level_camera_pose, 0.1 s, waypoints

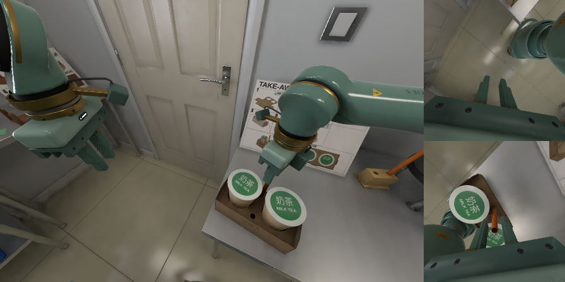R 155 313 201, 0 100 -1, 77 0 63, 28. L -224 231 185, 0 100 1, 5 1 -100, 22. Base. Camera 488, 0 69 72, 100 0 0
R539578300500600499577500563028 L444558296500600501505501400022 B500500500

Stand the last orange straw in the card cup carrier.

R539563300500600499577500563028 B499500500
